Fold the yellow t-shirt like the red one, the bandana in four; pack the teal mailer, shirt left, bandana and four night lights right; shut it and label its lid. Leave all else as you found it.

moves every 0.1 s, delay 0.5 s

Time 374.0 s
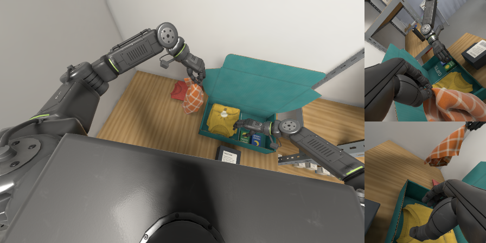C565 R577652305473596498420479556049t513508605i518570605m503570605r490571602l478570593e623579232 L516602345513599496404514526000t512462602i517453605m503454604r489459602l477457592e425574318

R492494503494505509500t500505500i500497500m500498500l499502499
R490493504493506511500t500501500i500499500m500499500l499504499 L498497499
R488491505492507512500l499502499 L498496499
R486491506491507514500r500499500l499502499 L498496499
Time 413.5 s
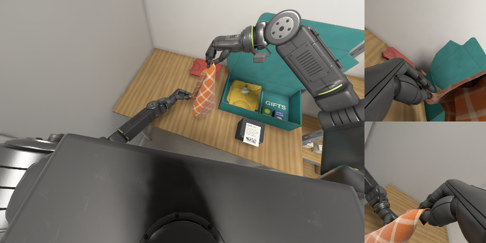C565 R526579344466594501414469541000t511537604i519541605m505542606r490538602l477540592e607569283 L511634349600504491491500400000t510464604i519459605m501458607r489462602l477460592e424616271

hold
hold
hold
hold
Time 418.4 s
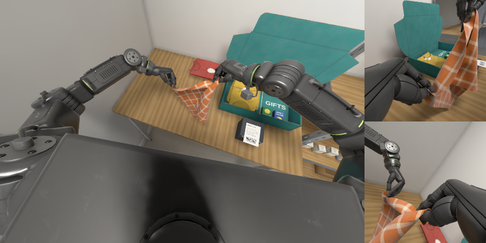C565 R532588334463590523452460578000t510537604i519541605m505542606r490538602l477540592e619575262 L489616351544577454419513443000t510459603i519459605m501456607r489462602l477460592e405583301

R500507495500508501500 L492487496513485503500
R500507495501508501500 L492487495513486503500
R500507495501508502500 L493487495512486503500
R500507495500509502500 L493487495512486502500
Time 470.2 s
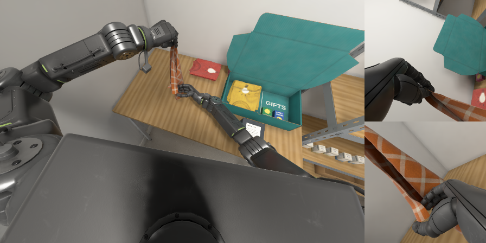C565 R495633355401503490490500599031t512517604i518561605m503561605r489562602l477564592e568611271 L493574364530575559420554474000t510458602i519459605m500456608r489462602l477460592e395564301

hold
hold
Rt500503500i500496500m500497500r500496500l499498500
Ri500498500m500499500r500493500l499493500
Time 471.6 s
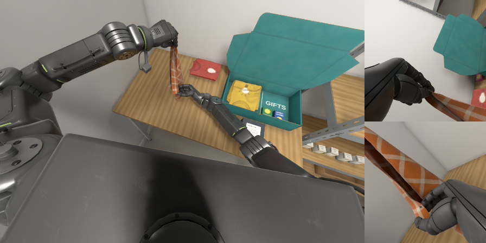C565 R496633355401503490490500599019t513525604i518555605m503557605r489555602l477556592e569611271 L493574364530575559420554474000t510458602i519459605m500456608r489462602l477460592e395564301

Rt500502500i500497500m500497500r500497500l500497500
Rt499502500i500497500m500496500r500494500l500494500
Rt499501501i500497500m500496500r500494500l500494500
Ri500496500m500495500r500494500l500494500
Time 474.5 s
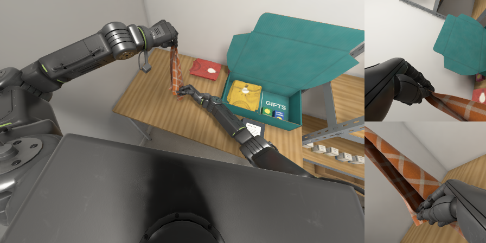C565 R496633355401503490490500599000t513536606i519541605m506541607r489538602l477540592e569611271 L493574364530575559420554474000t510458602i519459605m500456608r489462602l477460592e395564301

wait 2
R501496498500500499500 L500498498
R502493497500499498500 L500496498
R504490497501498497500 L499495498499499500500
R507488496502497496500 L498495497498499499500
R509487495503495493500 L497495497498498499500
R511485493503494491500 L496496497497497498500
R513485492504493489500 L495497496497496498500
R515483491504491488500 L494498496496496498500
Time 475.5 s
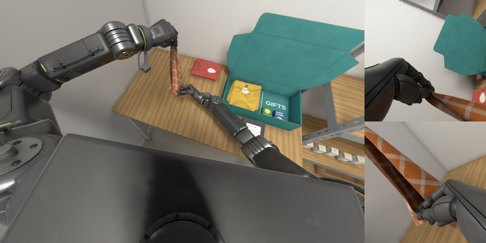C565 R496632355401504490490500599000t513536606i519541605m506541607r489538602l477540592e570611271 L493574364530575559420554474000t510458602i519459605m500456608r489462602l477460592e395564300

R516482490505490486500 L493498495496495497500
R516482489505489485500 L492499495495495497500
R516483489505489484500 L492500495495495497500
R516483488505489484500 L493500494495495497500
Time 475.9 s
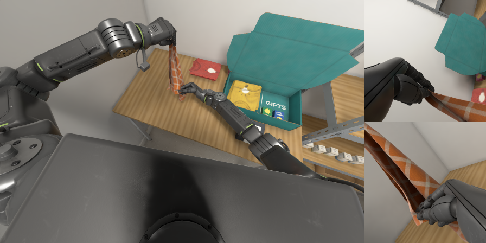C565 R499628354402513484484498599000t513536605i519541605m506541607r489538602l477540592e577608272 L492573364530576558421554470000t510458602i519459605m500456608r489462602l477460592e394563300

R516483489505489483500 L493501494495495497500
R516483489505489483500e523465513 L493502494495495497500
R515483489505488483500e519465513 L493503494495495497500
R514483489505489484500e517467511 L494503494495495497500
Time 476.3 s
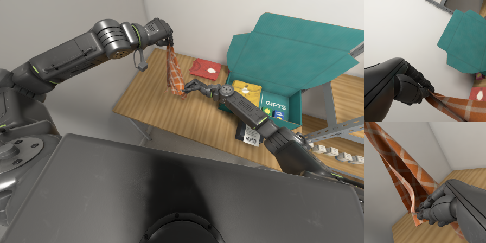C565 R504623350408529475473496596000t513536605i519541605m506541607r489538602l477540592e587600275 L489572362529578555425555463000t510458602i519459605m500456608r489462602l477460592e392563298

R514483489507492484500 L494504494495495497500
R514484489509495485500 L494505494495494497500
R514484488512499486500 L495506494495494497500
R514485487514502487500 L495506493495495497500
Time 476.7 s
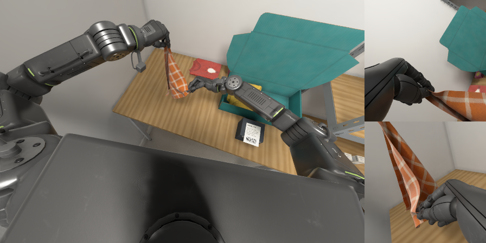C565 R509618347419548467461498592000t513537605i519541605m506540606r489538602l477540592e596590279 L486573361529580552429555456000t510458602i519459605m500456608r489462602l477460592e390563296

R513485487515504487500 L495507493495495497500
R513485487515505487500 L495508493494495497500
R512485487515505488500 L496509493494495497500
R511486487515505488500 L496509493495495497500
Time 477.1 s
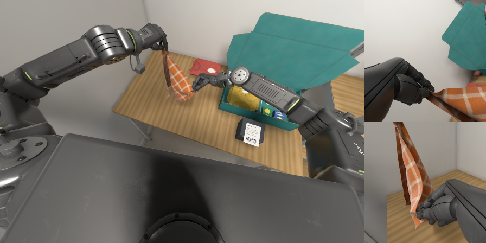C565 R514613343432564465453498588000t513537605i519541605m506540607r489538602l477540592e603579282 L484575359529582549434555448000t510458602i519459605m500456608r489462602l477460592e389563294

R511487487515505488500 L496510493495495498500
R511488487514506487500 L496511493495494498500
R510488487513509488500 L497512493495494497500
R510488488512513488500 L497513492495495497500
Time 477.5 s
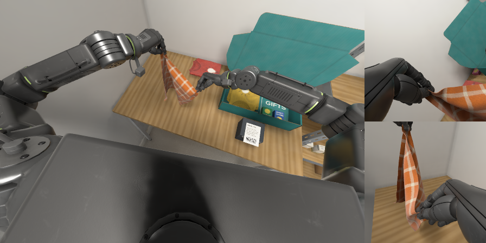C565 R519609340442579481456490589000t513537605i519542605m506540606r489538602l477540592e610570279 L482577357529584546440553441000t510458602i519459605m500456608r489462602l477460592e388564292

R510488489512516488500 L497514492495495497500
R509488489512518488500 L497515492494495497500
R509489489512518488500 L498516492494495497500
R508489490512518488500e493508506 L498516492495495497500
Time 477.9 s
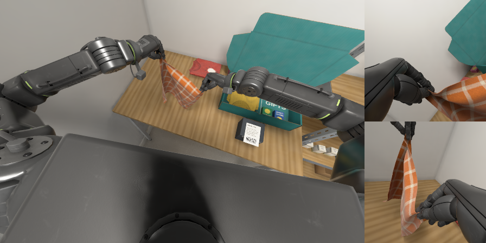C565 R523606337451587496459482590000t513537605i519542605m506540606r489538602l477540592e615566274 L481581356529585543444552435000t510458602i519459605m500456608r489462602l477460592e387565291

R508490490511518488500 L499516492495495497500
R507491491510516489500 L499515492496495497500
R505494492508513491500 L499513493496496498500
R501495493506509494500e491499513 L499510495497497499500
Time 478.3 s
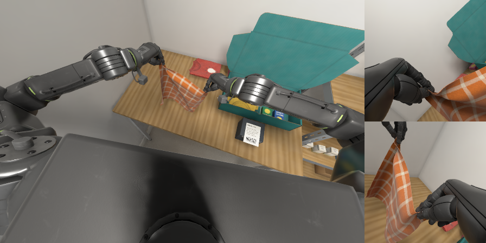C565 R527602334467593518473473592000t513537605i519542605m506540607r489538602l477540592e616569271 L480586353530587539451549428000t510458602i519459605m500456608r489462602l477460592e387567289

R495497494504506496500e492462529 L500508496498498499500
R494498494503504497500e487417543 L500507496498498499500
R490501492502503498500e468378555 L500508496
R505502496502506495500e442354549 L499509497498498499500
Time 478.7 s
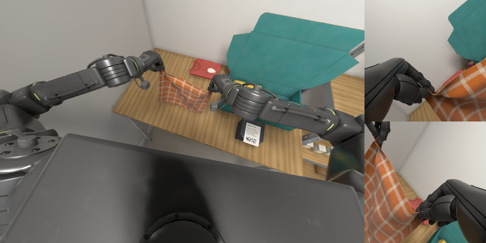C565 R530598331484592534488463592000t513537605i519542605m506540607r489538602l477540592e614572273 L480592351531588536457547423000t510458602i519459605m500456608r489462602l477460592e386569288

R515502499502508494500e435374533 L499509497
R519500502502508494500e441410517 L499509497
R513500500501506496500e462453507 L500506497
hold
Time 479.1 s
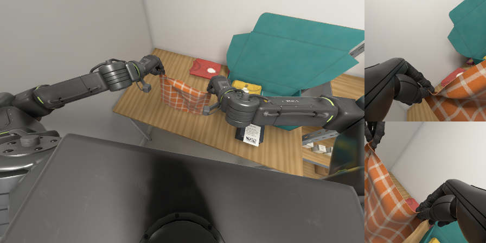C565 R528598330490591541492458591000t513537605i519542605m506540607r489538602l477540592e611563281 L479595350531589534460545420000t510458602i519459605m500456608r489462602l477460592e386570287

hold
R501500499
hold
hold
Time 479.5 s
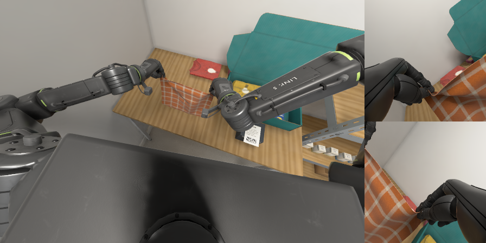C565 R532598329496590544497456590000t513537605i519542605m506540606r489538602l477540592e594523294 L480598349531589533461544419000t510458602i519459605m500456608r489462602l477460592e387572286

hold
hold
hold
hold
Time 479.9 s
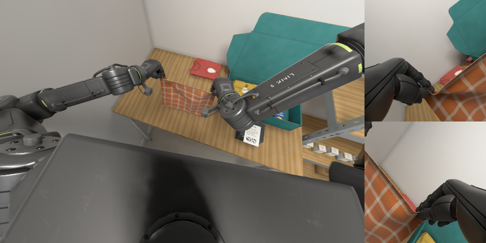C565 R532598329498590544498456590000t513537605i520542605m506540606r489538602l477540592e588518295 L479598349531589533461544419000t510458602i519459605m500456608r489462602l477460592e387572286

Re497498501 L500500499
R500502498e492496503 L500502499
R500504499e487494504 L500504499
R500509500500501500500e479494507 L500509500
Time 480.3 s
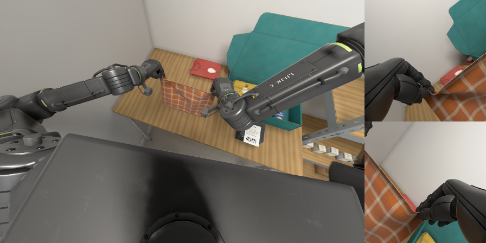C565 R532598329499590544498456590000t513537605i520542605m506540606r489538602l477540592e588518295 L479598349531589533461544419000t510458602i519459605m500456608r489462602l477460592e387572286

R501514502500502499500e473494510 L500513502500499500500
R501517505500503499500e471498511 L501517505
R502519509501503499500e479506511 L503519509
R505518517502504500500e492515509 L505519516501500499500
R508517523503504500500e503521508 L508516523503500498500
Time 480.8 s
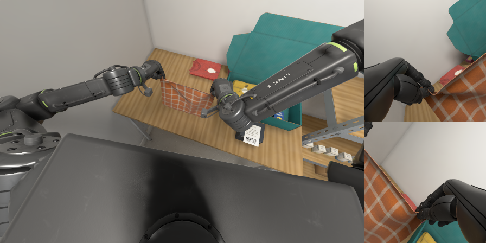C565 R532600329498590544498456590000t513537605i520542605m506540606r489538602l477540592e586517296 L479600349531589533461544419000t510458602i519459605m500456608r489462602l477460592e387572286

R511515528503504500500e512524505 L511513528
R512512530503504500500e518525502 L512512530503500499500
R512510531503504500500e520526500 L511510531503499499500
R512509531503504500500e519526499 L511509531503499499500
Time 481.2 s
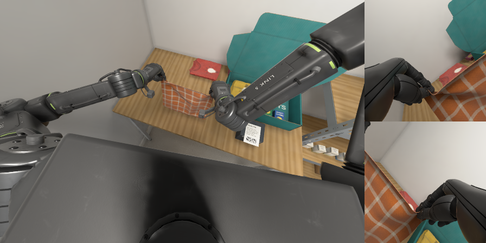C565 R533605332500590544500456590000t513537605i520542605m506540606r489538602l477540592e578516299 L480605351531589533462544419000t510458602i519459605m500456608r489462602l477460592e388575286

R511509531503503500500e519527498 L511509531503500499500
R511511530503503500500e518529498 L511511530503500499500
R511513529504503501500e516532498 L510513529503500499500
R510516527504502502500e514534498 L510516527503500499500
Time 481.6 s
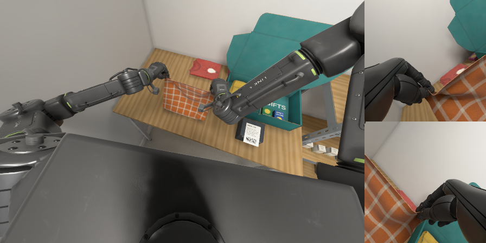C565 R535611341503588547504453588000t513537605i520542605m506540606r489538602l477540592e580524301 L483611361533587536462547420000t510458602i519459605m500456608r489462602l477460592e393580289

R510519526504502502500e513537497 L509519526503500499500
R509521525504502502500e510539497 L509521525503499498500e516510507
R509523525504502502500e507540496 L508522525503499498500e524515509
R509524524504502503500e505540496 L508523525503499498500e526515508
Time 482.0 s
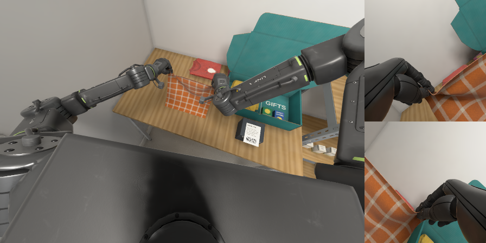C565 R539614352505587549508451587000t513537605i520542605m506540606r489538602l477540592e586532300 L486614372534586538463550421000t510458602i519459605m500456608r489462602l477460592e399585294

R509524524504502503500e503539495 L508524524503500499500
R509525523504502502500e500538495 L508524524503500499500
R509524523e499537494 L508524523503500499500
R509524523503501501500e495535495 L508523523
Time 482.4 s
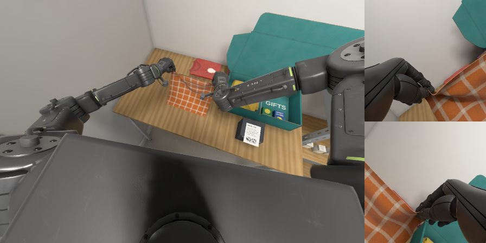C565 R542621361504585553511447584000t513537605i520542605m506540606r489538602l477540592e590544300 L489621381535584541464553423000t510458602i519459605m500456608r489462602l477460592e406588297

R509524523 L508523523
R509524522503501502500 L508523523502499500500
R508523520 L508522521502499499500
R507521518 L507521518
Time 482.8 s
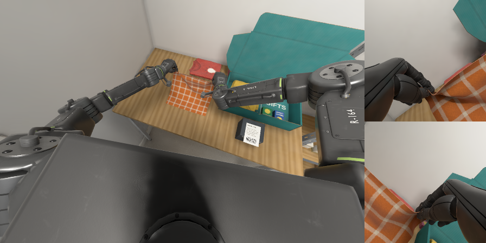C565 R544629370503583556514445582000t513537605i520542605m506540606r489538602l477540592e591556298 L492629390536582543465555425000t510458602i519459605m500456608r489462602l477460592e414593300

R505517515502500501500 L506517515
R504513512 L504514511501500500500
R503509508 L503509507
R502506505501501500500 L502506504
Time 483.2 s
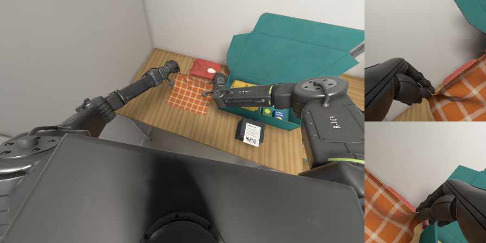C565 R547638378503582557516443581000t513537605i520542605m506540606r489538602l477540592e589567297 L494637398537581545465557426000t510458602i519459605m500456608r489462602l477460592e424596303

hold
hold
L500499499
hold
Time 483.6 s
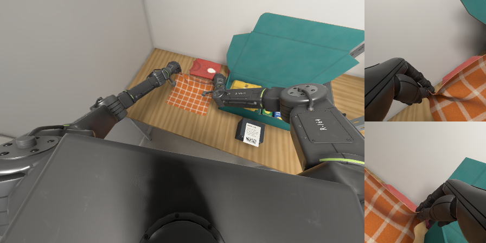C565 R549644384502581559516442580000t513537605i520542605m506540606r489538602l477540592e585573297 L496644403538581546466558426000t510458602i519459605m500456608r489462602l477460592e434598305

hold
hold
R500499497 L499499496
R499499494 L498499494
R497499489500500501500 L496499489
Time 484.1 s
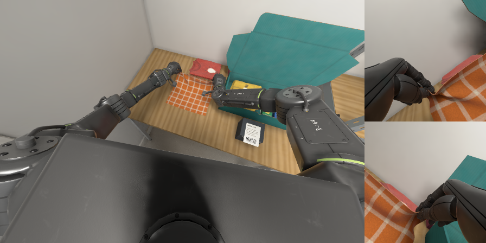C565 R549645385503581559517441579000t513537605i520542605m506540606r489538602l477540592e583575297 L497645404537580546466558426000t510458602i519459605m500456608r489462602l477460592e437598306

R494499484e504498499 L494499484
R492500479e504499499 L492499478
R491500475499500501500e506498498 L490500474
R490500473 L489500472500500500500
R490500472499501502500 L489501472
R490502472e509511490 L490502472499500501500
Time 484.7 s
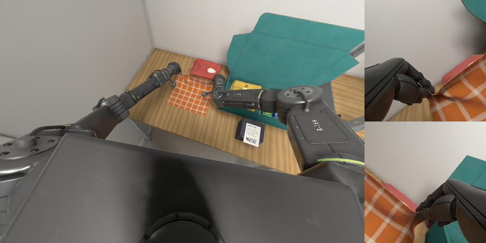C565 R549645383502581559517441579000t513537605i520542605m506540606r489538602l477540592e584575297 L496645403537580546466558426000t510458602i519459605m500456608r489462602l477460592e436598305

R490504472499501501500 L490505472
R490508472499500501500 L491507472
R490510473499500501500 L490510472499500500500
R491514473499500501500 L490513473498500500500
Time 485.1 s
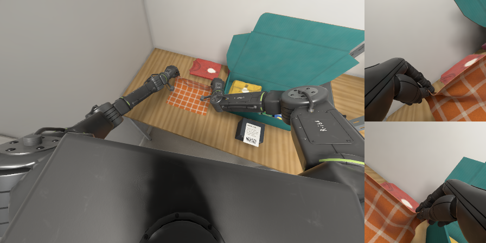C565 R546645376501581559518442580000t513537605i520542605m506540606r489538602l477540592e586574296 L493645396537581546466558426000t510458602i519459605m500456608r489462602l477460592e429602299

R491515474498500501500e502519488 L490516474
R491517475498500501500 L491517475498500501500
R491517476e500523485 L492518475
R492518476499501501500e499524484 L493518476
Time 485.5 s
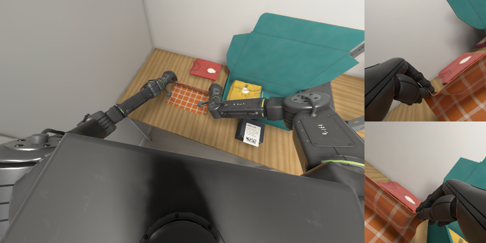C565 R543646367501582558519443580000t513537605i520542605m506540606r489538602l477540592e589577293 L490646387536581545465557426000t510458602i519459605m500456608r489462602l477460592e422605292

R493519477e498526482 L493519477
R493520478499501501500e497526482 L493520479499501500500
R493521480e494523484 L493520480
R494520483e494521485 L494520483499500501500
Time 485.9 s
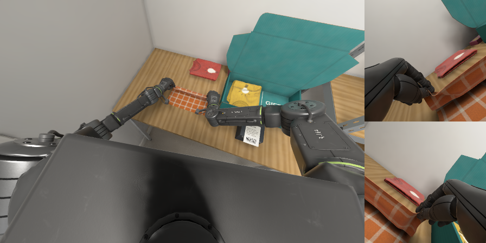C565 R540651358500583556520445581000t513537605i520542605m506540607r489538602l477540592e590583290 L486651378536582544465555424000t510458602i519459605m500456608r489462602l477460592e419608284

R495517486500501500500e494519485 L495517486
R497512489 L497513489
R498508492 L498508492
hold
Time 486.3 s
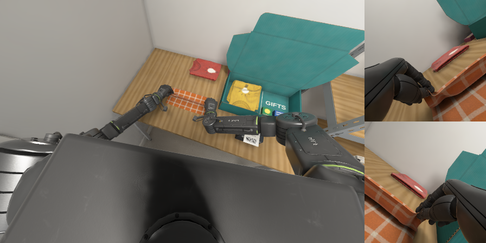C565 R537658351500584555521446582000t513537605i520542605m506540607r489538602l477540592e589591284 L484658371536583543465555424000t510458602i519459605m500456608r489462602l477460592e418611277

L499502498
hold
hold
hold
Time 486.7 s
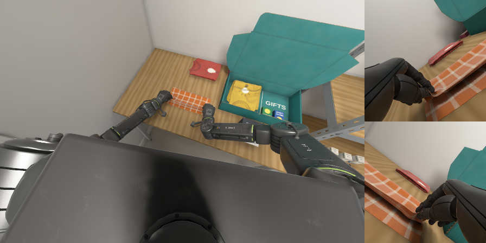C565 R535664346500584554522447582000t513537605i520542605m506540607r489538602l477540592e588597279 L482664366535584542464554424000t510458602i519459605m500456608r489462602l477460592e419613272

R499503497 L500502498
R499505495e498507494 L499504497
R498507493e498509491 L498506496
R498505493e499509490 L498505495
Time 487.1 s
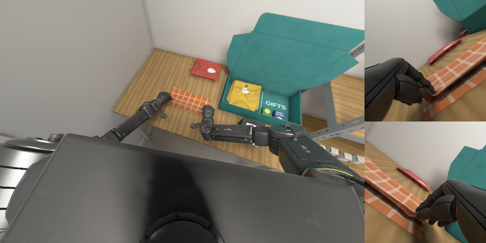C565 R535665345500584555522447582000t513537605i520542605m506540607r489538602l477540592e587598279 L482665365535584542464554424000t510458602i519459605m500456608r489462602l477460592e419614271

R499504495e499506493
R500502497 L499501497
R500501498
L500500498
hold
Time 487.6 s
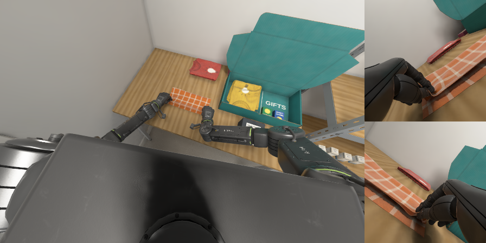C565 R534666344500584555522447582000t513537605i520542605m506540607r489538602l477540592e587600277 L481666364535584542464554424000t510458602i519459605m500456608r489462602l477460592e420614271

hold
hold
hold
R500499498 L500500499t505482491
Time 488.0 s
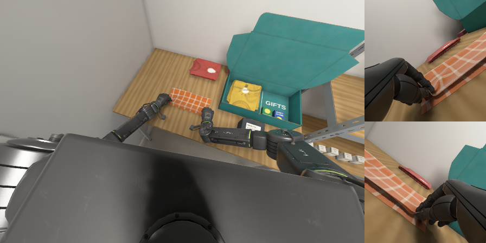C565 R534668343500584555522447582000t513537605i520542605m506540607r489538602l477540592e586601275 L481667364535584542464554424000t510458602i519459605m500456608r489462602l477460592e420615270

R500498498t502521491i497488495m498493496l500501500 L499500499t504488495i498509496m503509495r500499500l500499500
R500497497t500505497i498497498m498500498r500506501l499506500 L499499498t503502499i499499499m503500496r500494500l499494500
Rt500501499i499499499m499501498r500503500l500502499e502502495 L499497498t503506501i499498500m503501497l500495500
R500496497t501494499i500505500m501508499r500506500l500507500 L499496497t503513502i499491501m502495498r500489501l500491500
Rt502500499i500504500m500503499r500502500l501502500e502505491 L499496497t504512503i499493500m501499498r500496500l500495500
R499496496t503496498i500510499m500508499r500507500l500505500 L499497496499500500500t504516502i498490499m501493498r500493500l500493500
R499496495t502490498i500516498m500510500r501507500l500509500e502506490 L499496495t501512501i499490500m500491500r500493499l500490500
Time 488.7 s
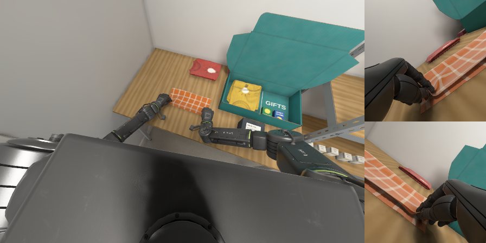C565 R534667343500584555522447582000t512537605i518542606m503540606r489539602l477540592e586601275 L481667363535584542464554424000t510459603i519459605m501455608r489461602l477460592e420615270

R498494493t501488500i500517498m500511501r500510500l500512500e503505490 L498494493t499507500r500492500
R497492491t500492501i500509500r500508500e504505489 L497492491t499502500i501497501r500494500l500494500
R496487489t499497501i500501501r500506500l500505500e506505487 L497487490
R496483489500500500500t499499500i500499501m500502500r500504500l500503500e507504486 L496483489
